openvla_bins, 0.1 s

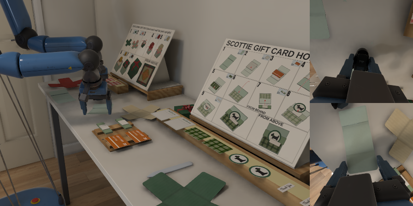R -223 28 1109, 0 77 64, 100 -1 1, 85. L -257 -41 1296, 1 94 35, 95 -12 29, 42. Base. Camera 452, -1 -94 -35

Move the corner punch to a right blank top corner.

128 128 128 128 128 128 222 117 130 129 128 101 118 94 128 128 128
